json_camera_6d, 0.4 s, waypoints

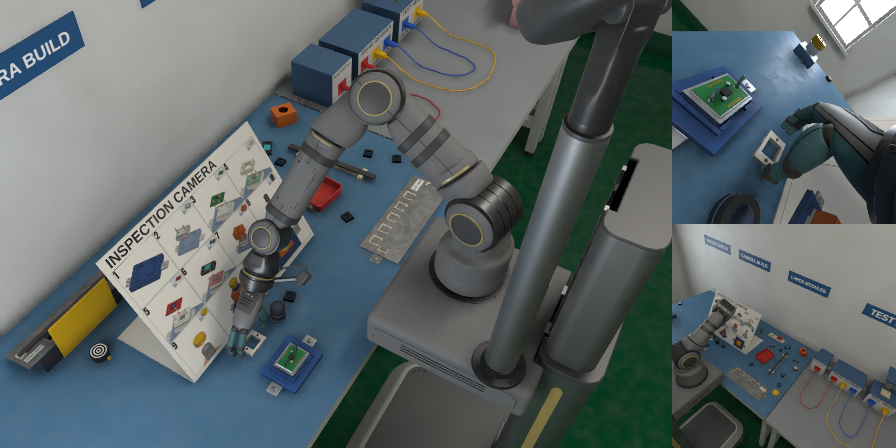R -161 218 1235, 1 67 74, -52 64 -57, 62, tips 13 2 105, 18 78 105, 4 77 105. Base. Camera 1092, 0 -67 -75
{"arm": {"position": [-0.161, 0.218, 1.235], "rotation": [0.857, 0.381, -0.348, -0.515, 0.640, -0.570], "gripper": 0.062, "thumb": [0.013, 0.002, 0.105], "index": [0.018, 0.078, 0.105], "middle": [0.004, 0.077, 0.105]}, "base": [0.000, 0.000, 0.000]}

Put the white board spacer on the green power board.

{"arm": {"position": [-0.160, 0.230, 1.245], "rotation": [0.858, 0.381, -0.345, -0.514, 0.641, -0.570], "gripper": 0.060, "thumb": [0.013, 0.003, 0.105], "index": [0.018, 0.076, 0.105], "middle": [0.004, 0.076, 0.105]}, "base": [0.000, 0.000, 0.000]}
